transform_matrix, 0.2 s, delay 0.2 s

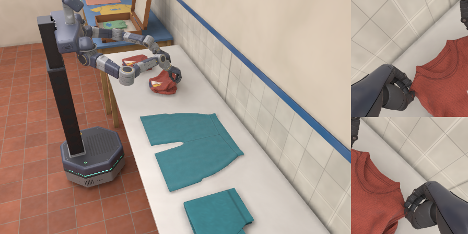R 638 -267 100, 3 0 -100, 100 9 3, 0, tips 16 44 121, 21 58 124, 4 57 124, -13 55 122, -28 57 109. L 649 -50 100, 2 0 -100, -98 19 -3, 0, tips 16 -45 122, 21 -58 125, 4 -55 124, -12 -52 121, -27 -54 109. Base. Camera -66 -1987 1226, 30 73 -62, 93 -37 1
right matrix: -0.091 0.995 0.033 0.638 0.996 0.091 0.003 -0.267 0.000 0.033 -0.999 0.100; gripper: 0.000; thumb: 0.016 0.044 0.121; index: 0.021 0.058 0.124; middle: 0.004 0.057 0.124; ring: -0.013 0.055 0.122; little: -0.028 0.057 0.109
left matrix: -0.189 -0.982 0.025 0.649 -0.982 0.189 -0.004 -0.050 -0.001 -0.025 -1.000 0.100; gripper: 0.000; thumb: 0.016 -0.045 0.122; index: 0.021 -0.058 0.125; middle: 0.004 -0.055 0.124; ring: -0.012 -0.052 0.121; little: -0.027 -0.054 0.109
base: 0.000 0.000 0.000

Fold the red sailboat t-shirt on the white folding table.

right matrix: -0.098 0.994 0.057 0.620 0.995 0.098 0.004 -0.265 -0.002 0.058 -0.998 0.135; thumb: 0.016 0.052 0.118; index: 0.020 0.053 0.123; middle: 0.004 0.056 0.123
left matrix: -0.198 -0.979 0.052 0.631 -0.980 0.198 -0.010 -0.050 0.000 -0.053 -0.999 0.134; thumb: 0.016 -0.054 0.118; index: 0.020 -0.049 0.122; middle: 0.004 -0.053 0.123; ring: -0.013 -0.053 0.121
